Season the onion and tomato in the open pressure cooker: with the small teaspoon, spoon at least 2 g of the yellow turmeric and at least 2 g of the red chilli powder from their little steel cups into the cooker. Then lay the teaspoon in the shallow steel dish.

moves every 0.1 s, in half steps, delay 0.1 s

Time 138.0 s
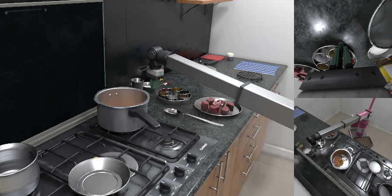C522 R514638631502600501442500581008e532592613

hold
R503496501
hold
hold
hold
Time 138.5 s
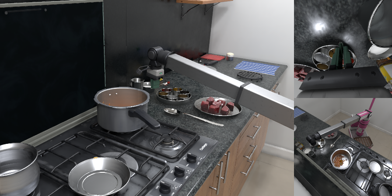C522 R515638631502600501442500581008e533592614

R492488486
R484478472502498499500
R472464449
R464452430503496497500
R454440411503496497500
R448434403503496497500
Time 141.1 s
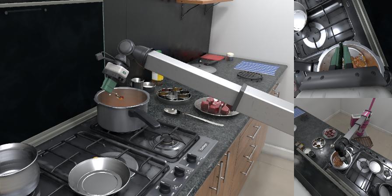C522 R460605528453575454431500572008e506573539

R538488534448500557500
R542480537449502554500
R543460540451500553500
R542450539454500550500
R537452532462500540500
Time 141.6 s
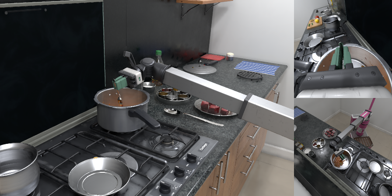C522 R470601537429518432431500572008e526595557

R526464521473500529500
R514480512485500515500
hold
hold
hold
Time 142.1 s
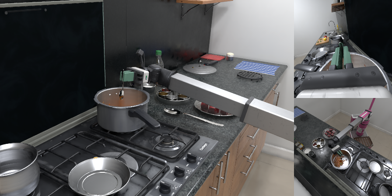C522 R475594543428488432431500573008e532603562

hold
hold
R500498494
R499498492
hold
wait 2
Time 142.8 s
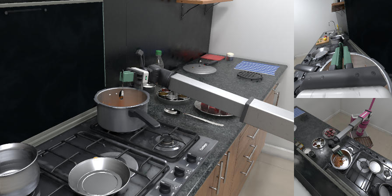C522 R475595542428488432431501573008e532603561

R501484502507500495500
R500470506514500487500
R500458511521500478500
R499454513524500475500
R501452517527498471500
R506458524527498471500
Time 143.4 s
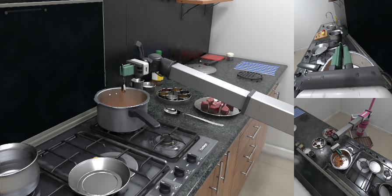C522 R475588545428507431431500573008e531588564

R516474539528496473500
R529490553527492476500
R537504567526488480500
R544512573527488482500
R547520576526488485500
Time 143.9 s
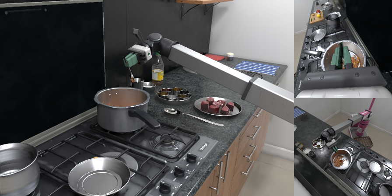C522 R480583556436538433427499569008e532570574

R552524576525488487500
R553532580522488491500
R553536580519488494500
R553542580516490496500
R555546579512490497500
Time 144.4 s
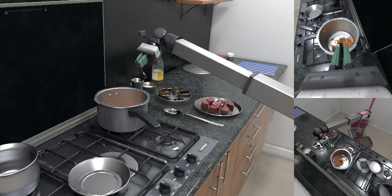C522 R493591577448557437420493560008e538568592

R555550579511490500500
R556552581509490501500
R556552581507490501500
R556550581507492501500
R554552581507492501500
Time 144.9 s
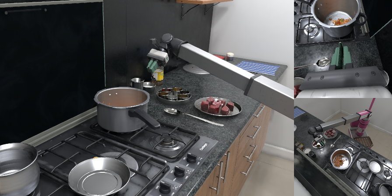C522 R507604598454563437415489552008e548578611

R556552581509490501500
R556552581508490503500
R556552581508490503500
R550556572507492501500
R543556562507494501500
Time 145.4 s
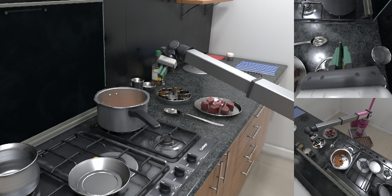C522 R521618619457566438412483544008e559589631

R526554537
R511552515503498501500
R500546500505502502500
R497538499509508505500
R494524502510520504500
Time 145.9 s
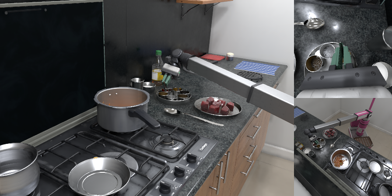C522 R527633628458567439411481540008e564602638

R489514505512530502500
R485504506509536501500
R483500507506540500500
R485498511504540498500
R482498510502540499500
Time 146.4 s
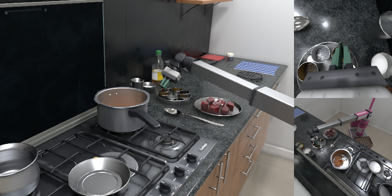C522 R525637630444571458424475560008e569605631

R483496511500540500500
R483496511501540502500
R486496513501540502500
R486498513500540500500
R488496514500540500500
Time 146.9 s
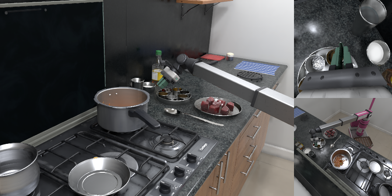C522 R521637634432571480449475582008e570605624

R488496514500538500500
R489496515500538500500
R490496517500540500500
R493496518502540499500
R494496518502540499500
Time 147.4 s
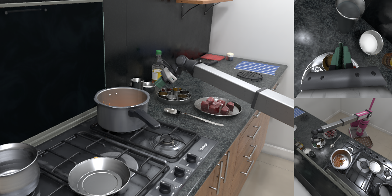C522 R518637638430571504480475595008e569605617

R495496519500540500500
R497496519500538500500
R498498516499536498500
R499498513497530497500
R496500506489508494500
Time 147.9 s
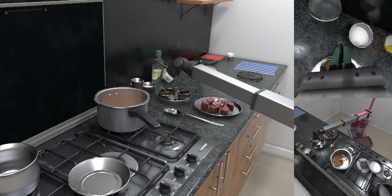C522 R517637643436572527513475596008e566605611

R496500500478486490500
R493502494473474487500
R494502492473474487500
R492504490478478483500
R491502493482482477500
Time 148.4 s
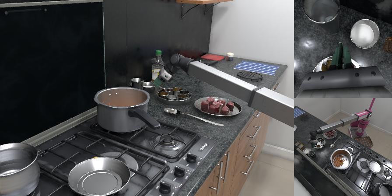C522 R516639643441580510504491599008e562602620

R489502494488488471500
R488500497496496465500
R488498497501500461500
R488496498503500460500
R491494499503500460500
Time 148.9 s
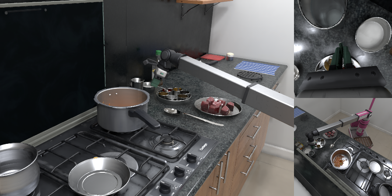C522 R513640642464593498495500600008e548596625

R491494495503496462500
R493492483503486466500
R496492476502476473500
R501490471502472480500
R502492473504474483500
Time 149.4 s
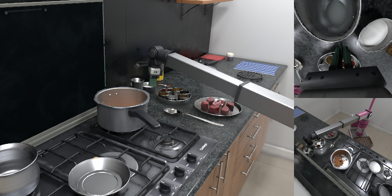C522 R511639640494600499486500599008e532593623

R501492482502484490500
hold
hold
hold
hold
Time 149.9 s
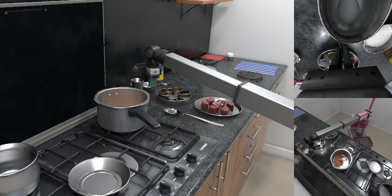C522 R511638637502600500474500597008e529592620

hold
R500496500
R501496502
hold
hold
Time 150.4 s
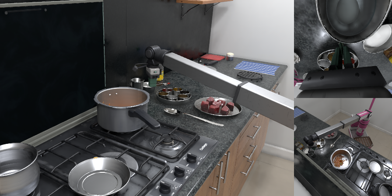C522 R511638637502600500474500597008e529592620

hold
R494488485502498499500
R486478471501496497500
R476464447501494497500
R466452430501492497500
R454438407502488495500
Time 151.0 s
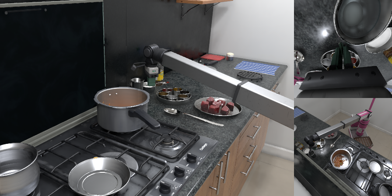C522 R509635632503600501472500596008e527589615

R449432395502486495500
R446432388500486496500
R446436386501486497500
R441444381501486497500
R441452380501484497500
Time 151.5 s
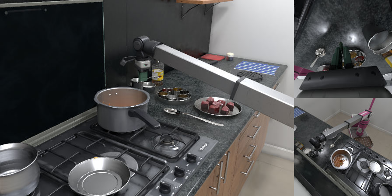C522 R496619607506600503461500592008e514574590

R438460374499484498500
R439470371500484500500
R439480371500484500500
R439488371498484501500
R437492370498484501500
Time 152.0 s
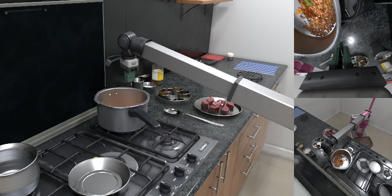C522 R481610575507600504449500586008e499567560

R439494371497484503500
R440494373496484506500
R444492378490484513500
R450488393478486529500
R461482412461488547500
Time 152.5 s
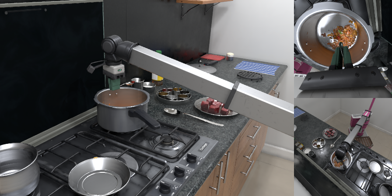C522 R466609543502600501437500578008e487566532

R475478435450490556500
R487478453447492559500
R502480484445496560500
R516484506444500558500
R527490523444500558500
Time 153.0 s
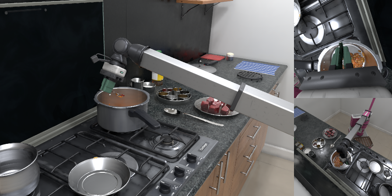C522 R460606527460584462431500572008e501570535

R532494530446500557500
R536488535448500557500
R539478536449500554500
R545460540450500551500
R544450538453500548500
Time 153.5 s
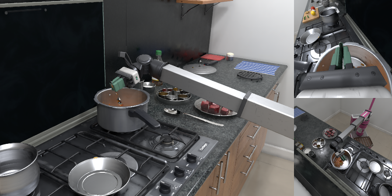C522 R467603535431530434431500572008e523592554

R537452532462500540500
R526464521473500529500
R514480512485500517500
hold
hold
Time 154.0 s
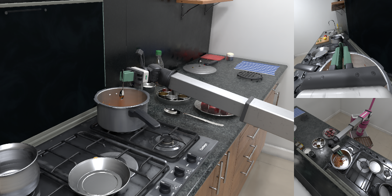C522 R475594543428489431431500572008e532602562

hold
hold
hold
R500498494
R499498492
hold
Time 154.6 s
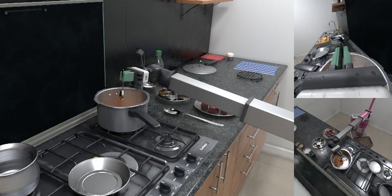C522 R475594542428488431431500572008e532603562

hold
hold
R495488489506500493500
R488480477513500486500
R480468458524500475500
R473462446533500464500
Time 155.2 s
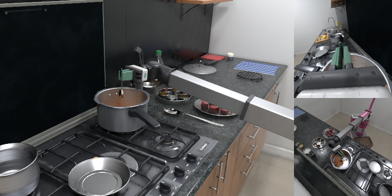C522 R474592539428497431431500572008e531598560

R466456430542500456500
R462462416548500449500
R463480401552496448500
R465502387552492448500
R469524374553488450500
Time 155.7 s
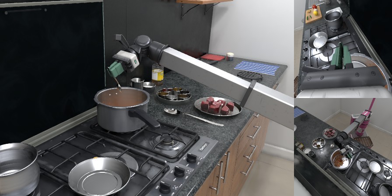C522 R465585519439551439429500571008e519568541

R476540367553488451500
R482550364552486454500
R488554364550486455500
R493558366546486461500
R501560367542486467500
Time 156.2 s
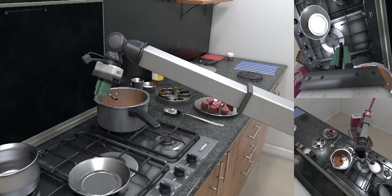C522 R460597486475591468422500562008e498558499

R503560368537484474500
R505560368530484479500
R507560367522486486500
R509560368517486489500
R509562377514486492500
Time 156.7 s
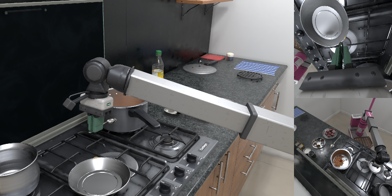C522 R461613452496600493414500552008e488568456

R506570391512488493500
R505580415508492494500
R504584438506494498500
R502584464504496498500
R502578480
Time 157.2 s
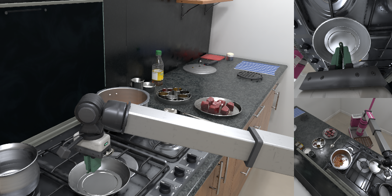C522 R463632429501600501410500544008e488586429

R500560494
R500542500
R500518500
hold
R500498500
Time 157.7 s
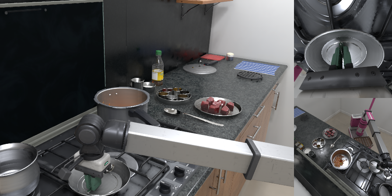C522 R463644427501600502410500544008e488599426

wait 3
R501498502
R502498504
R502498504
hold
hold
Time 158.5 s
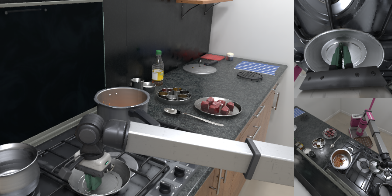C522 R463644428501600502410500544008e488599426

hold
R500502500
R500504500
R500506500
R500506500
R500506500
R500506500
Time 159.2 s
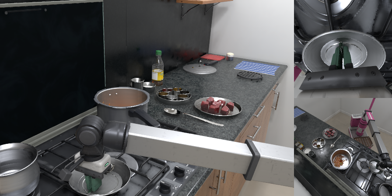C522 R463646428501600502410500544008e488600426

R500506500
R500498500
hold
hold
hold
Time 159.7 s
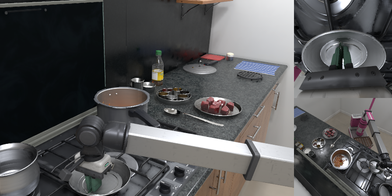C522 R463646428501600502410500544008e488600427

hold
hold
R499498498500500500518
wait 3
R500490500
R502476499
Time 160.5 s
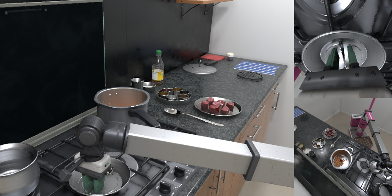C522 R463646428501600502410500544026e488600426

R502456499
R500438500
R500420500500500500518
R500406500
R502400499500500500536
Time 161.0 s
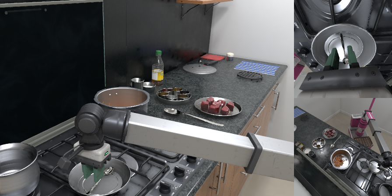C522 R463634428501600502410500544026e488589426

R500400500
R500418500500498500508
R500440500
R502466499500500500500
hold
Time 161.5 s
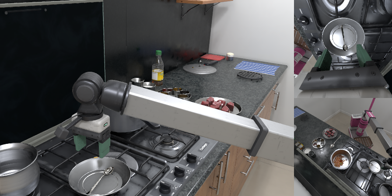C522 R463613428501600502410500543070e488570427

R499494498
hold
hold
hold
hold
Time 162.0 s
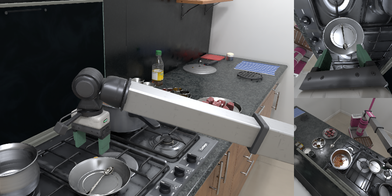C522 R463611428501600501410500543070e488568426

hold
hold
hold
hold
hold
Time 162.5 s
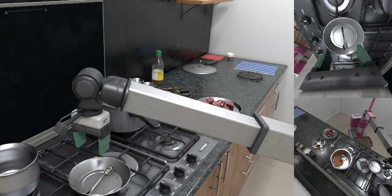C522 R463611428501600501410500543070e488568426

done
